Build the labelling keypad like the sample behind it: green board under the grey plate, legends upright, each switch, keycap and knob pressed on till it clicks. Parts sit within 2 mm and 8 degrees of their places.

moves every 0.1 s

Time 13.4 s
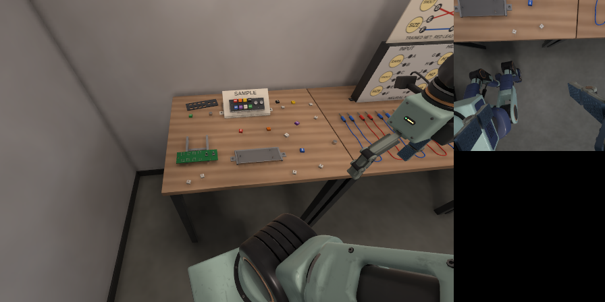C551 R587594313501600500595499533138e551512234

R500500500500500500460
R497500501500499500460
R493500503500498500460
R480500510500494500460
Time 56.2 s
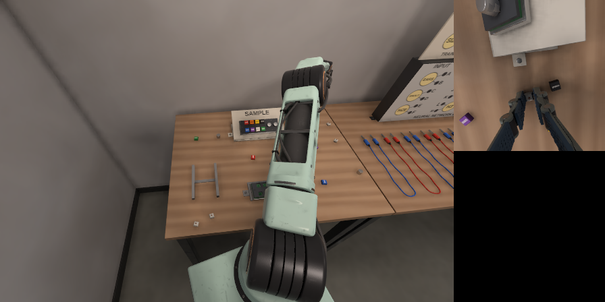C551 R587662422500600500476500597015e545566349

hold
hold
hold
R500496499
R498490497e494492500
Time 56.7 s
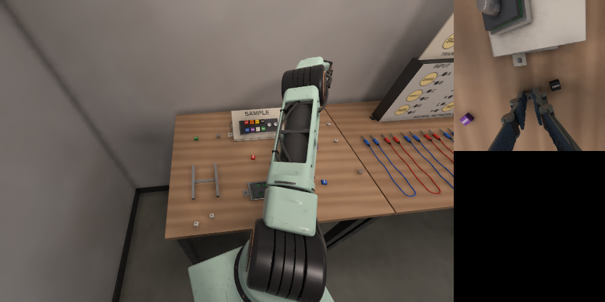C551 R587662422500600500476500597014e545565349

R493477486500501500500
R488468473
R482469458500502500500
R478477447499503500500
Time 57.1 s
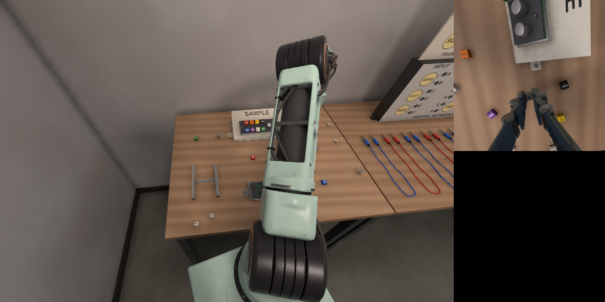C551 R582651411500600501478499598014e536546343

R474487440498503500500
R472494434498503501500e476455465
R471499432498503501500
R470500431498503500500
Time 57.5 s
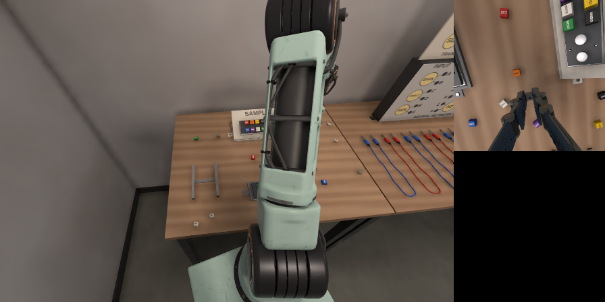C551 R570647383500600501483499598014e526524327

R470500430498503500500
R470501430498503501500
R472502433499503501500
R474502438499502500500e492480460
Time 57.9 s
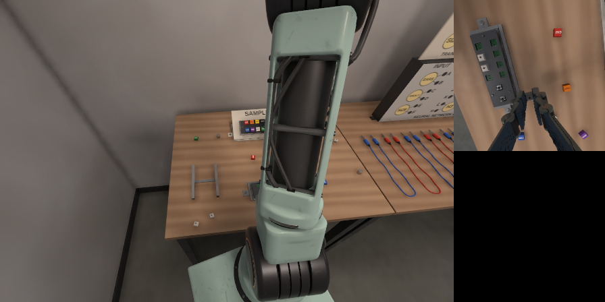C551 R556647353500600501487499599014e521510306

R478507449498502500500
R483514461498502500500
R490517476
R495516488
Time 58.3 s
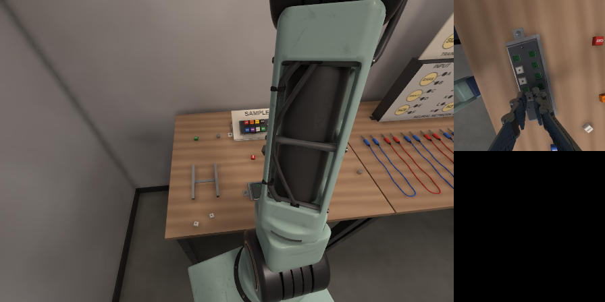C551 R548652336500600500489500599014e520507299

R498512495
R500507499
hold
hold
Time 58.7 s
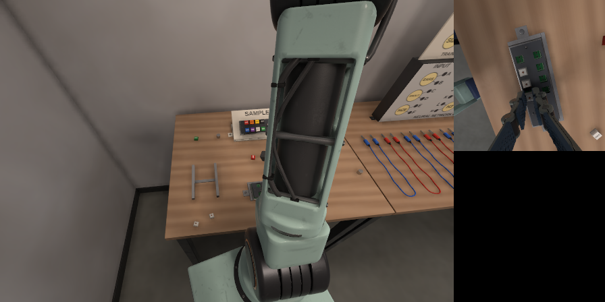C551 R548656334500600500489500599014e521508302

R500501500500501500500
hold
R500502500
R500504500
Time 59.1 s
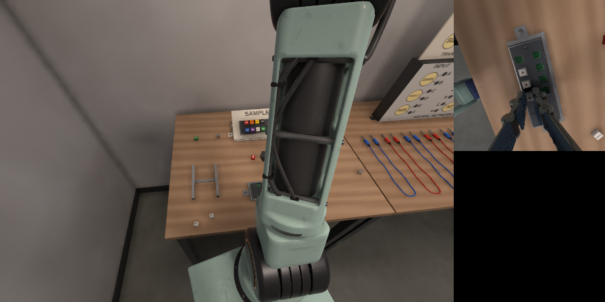C551 R548656334500600500490500600014e521508303

R500504500
R500503500
R500502500
hold
hold
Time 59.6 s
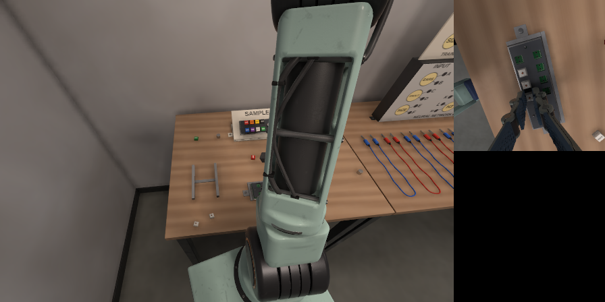C551 R548657334500600500490500600014e521509304

R500501500500500500510
R500501500500500500505
hold
hold
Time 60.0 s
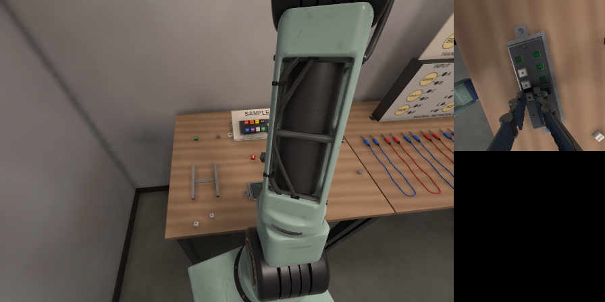C551 R548657334500600500490500600019e521509304

R500499500
R500495500
R500492500
R500492500
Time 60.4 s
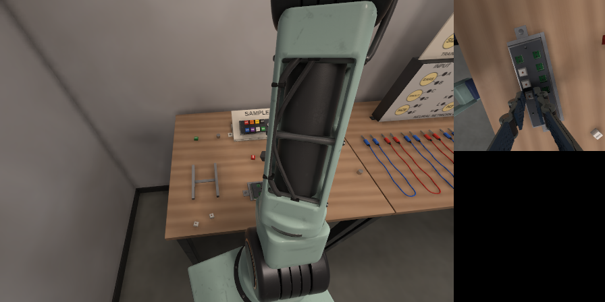C551 R548655334500600500490500600020e521508302

R500495500
hold
R500499500
R500500500500501500480
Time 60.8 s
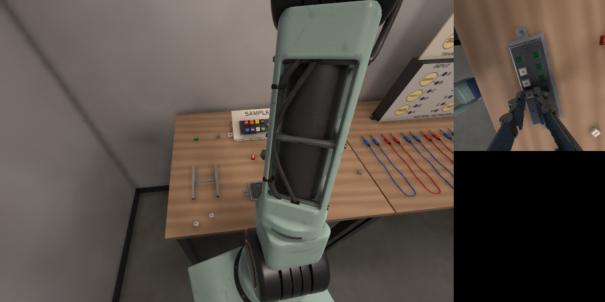C551 R548654334500600500490500600020e520507300

hold
hold
hold
hold
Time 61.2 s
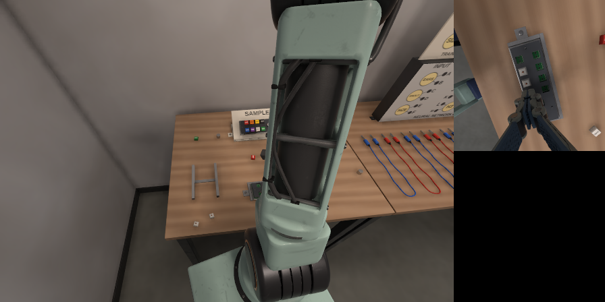C551 R548654334500600500491500600000e520507301

hold
hold
R501502501
R501505501
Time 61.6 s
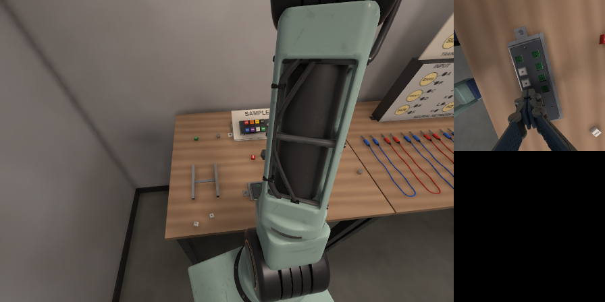C551 R548655335500600500491500600000e521508301

R500506500
R500507499
R500508499
R500509499
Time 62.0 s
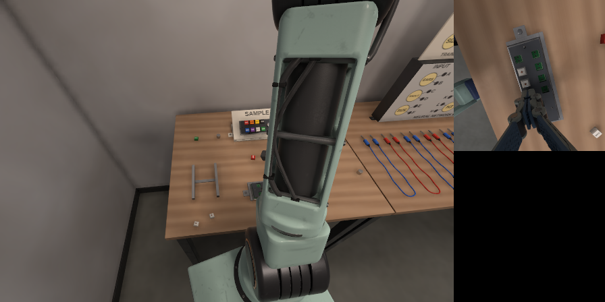C551 R548656335500600501491499600000e521508303

hold
hold
R499505499
R500499500
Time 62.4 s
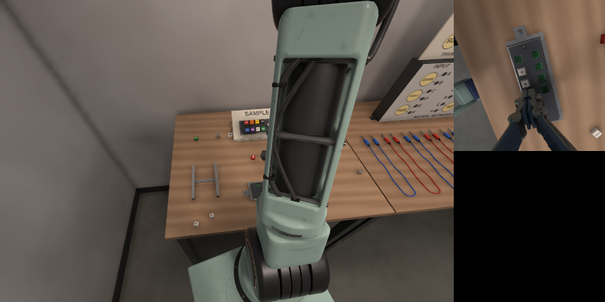C551 R548655335500600500491500600000e521508302

R504488503
R510477508500503501536
R522480520500507501500
R535489532500510500500e502509523
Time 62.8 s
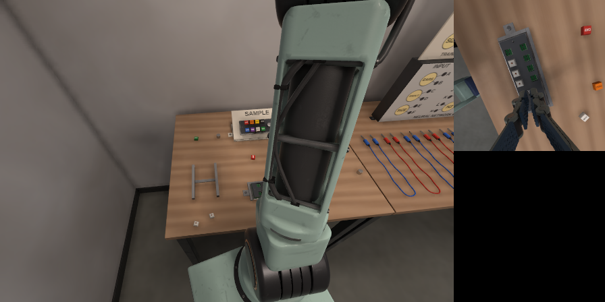C551 R556648341499600500498500600013e521507299

R546496541499512500500
R550499545500514500500
R553500548500515499500
R554500548501515499500
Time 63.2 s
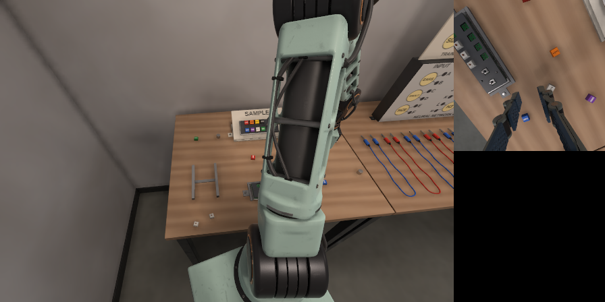C551 R578647360499600499519501598036e527517317

R553500547501515499500e521533538
R554500548501516499500e523537537
R553500548501515499500e527540533
R553500547501515499500e532543528
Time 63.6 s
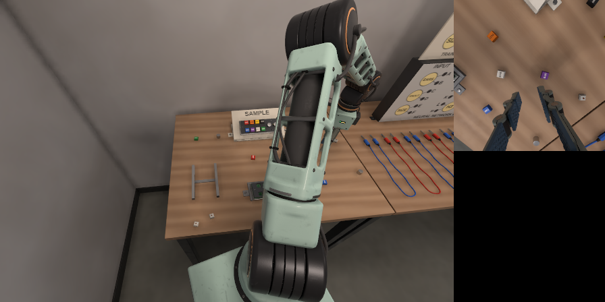C551 R602647381499600499541501591036e538533334

R551503545502514499500e536547524
R548506543502513499500e539551519
R540512536502511499500e537550514
R530517528502509499500
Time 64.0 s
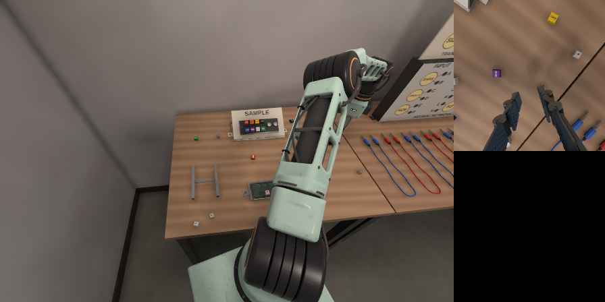C551 R621651397499600499557501582036e555556342

R519517517501506499500
R510514510
R504509505502501500500
R501504502
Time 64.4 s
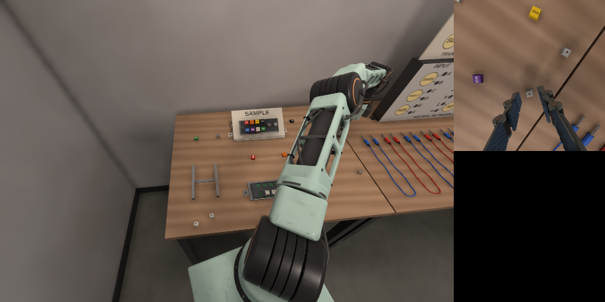C551 R625657401499600500561501579036e562567343

hold
hold
R500500500
R501501500
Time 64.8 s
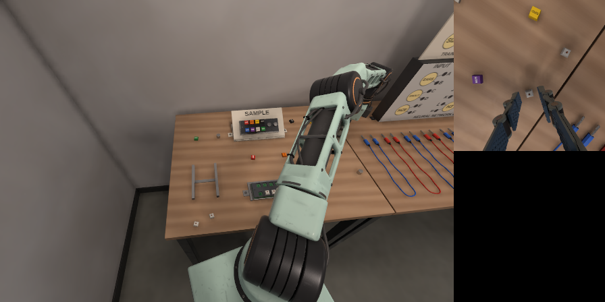C551 R625657401499600500561500579036e562567343

R501503499500500499500
R501506498500501499500
R501508499
R500510500
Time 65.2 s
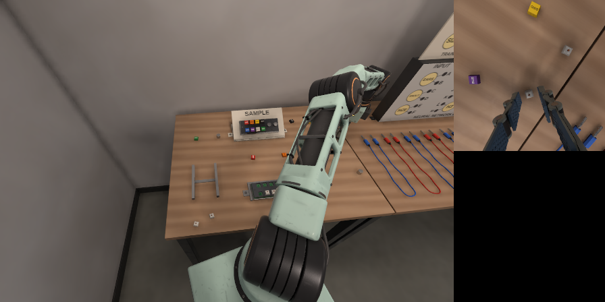C551 R625660400500600500561500579036e562567343

R500509500
R500507500500500500472
R500504500
R500503500
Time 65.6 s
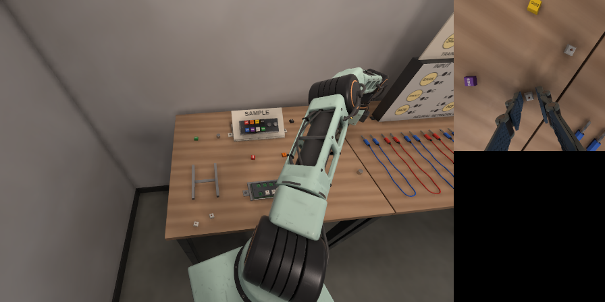C551 R625662400500600500561500579023e562569343

R500501500
hold
hold
hold
hold
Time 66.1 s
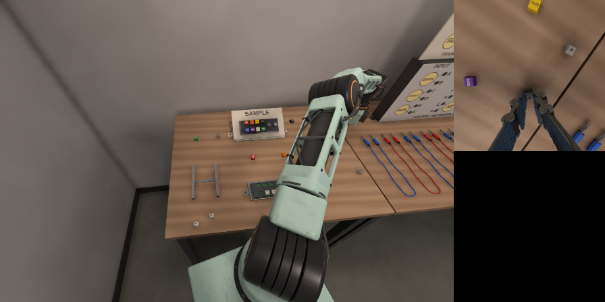C551 R625663400500600500561500579014e562569343

R499496499
R497489497500499500500
R488477491500496500500
R476468482499493500500
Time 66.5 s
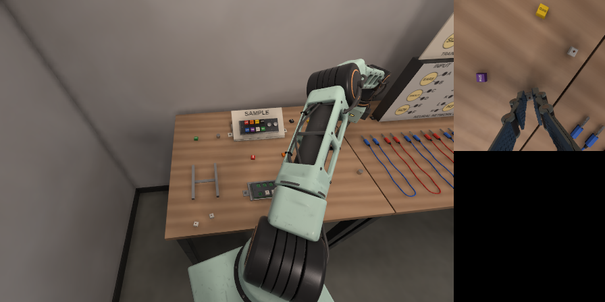C551 R622656397500600501558499581014e559563343

R462468471499490500500
R452477464499487500500e455442484
R445487459499484500500e455447479
R442495455498483500500e460453473
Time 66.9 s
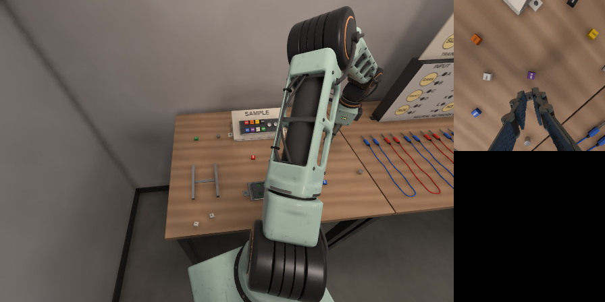C551 R600647382501600501540498592014e540537336

R440500453498483501500e465457469
R439500454499483501500e470462466
R439500454499483501500e473466462
R439501454498483501500
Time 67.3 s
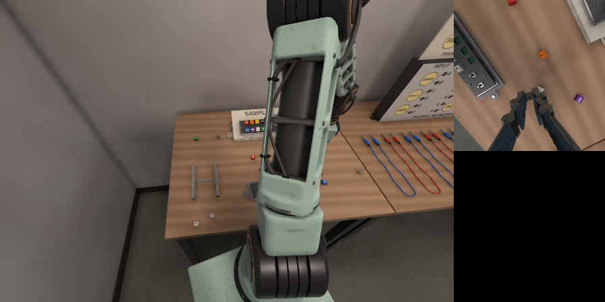C551 R573647362501600502515498599014e526518320

R443501457498484501500
R448503460499485501500
R457508466499488500500
R467514475499491500500
